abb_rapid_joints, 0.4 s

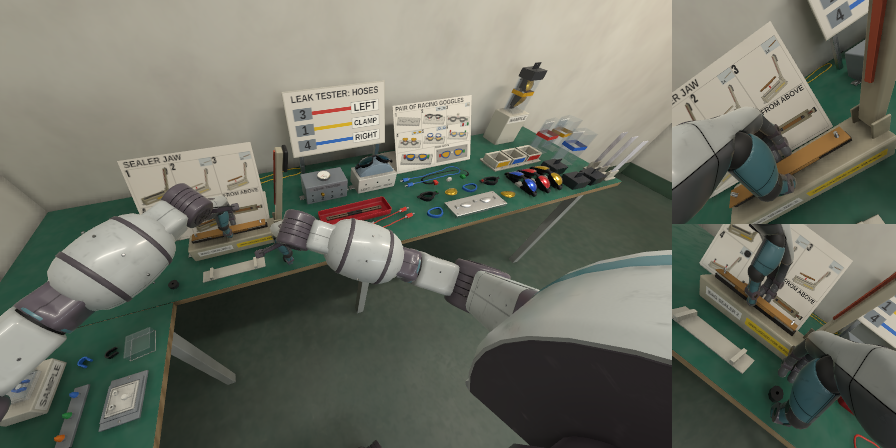R joints 45 34 -43 113 13 -80 52, 668 -133 47, 1 1 -100, 100 -7 1, 46, tips 22 25 154, 33 91 155, 9 91 155. L joints 80 27 -72 87 35 -62 49, 828 3 91, 2 -3 -100, -97 22 -2, 31, tips 21 -32 153, 33 -84 156, 9 -84 155. Torso joints 492. Base. Camera 177 -40 706, 58 -34 -74, -50 -86 0
T_ROB_R: MoveAbsJ [45.5,34.2,-42.5,112.5,13.4,-80.5,52.1], vmax, fine, tool0;
T_ROB_R: g_MoveTo 45.8;
T_ROB_R: Set_thumb [21.7,25.0,153.6];
T_ROB_R: Set_index [33.4,91.0,154.7];
T_ROB_R: Set_middle [9.4,91.3,154.8];
T_ROB_L: MoveAbsJ [79.7,27.0,-72.2,86.5,34.8,-62.1,49.4], vmax, fine, tool0;
T_ROB_L: g_MoveTo 31.0;
T_ROB_L: Set_thumb [21.4,-32.2,153.5];
T_ROB_L: Set_index [33.5,-83.6,155.5];
T_ROB_L: Set_middle [9.1,-83.5,154.7];
Set_torso [491.6];
Set_base [0.0,0.0,0.0];

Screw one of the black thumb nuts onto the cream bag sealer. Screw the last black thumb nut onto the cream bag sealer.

T_ROB_R: MoveAbsJ [45.5,34.1,-42.6,112.6,13.2,-80.6,52.2], vmax, fine, tool0;
T_ROB_R: g_MoveTo 45.9;
T_ROB_R: Set_thumb [21.8,24.9,153.7];
T_ROB_R: Set_index [33.4,91.3,154.7];
T_ROB_R: Set_middle [9.4,91.4,154.8];
T_ROB_L: MoveAbsJ [82.0,32.8,-71.9,91.5,42.3,-60.3,41.8], vmax, fine, tool0;
T_ROB_L: g_MoveTo 46.5;
T_ROB_L: Set_thumb [21.4,-24.6,153.3];
T_ROB_L: Set_index [33.5,-91.6,154.5];
T_ROB_L: Set_middle [9.1,-90.9,154.7];
Set_base [0.1,0.0,0.0];
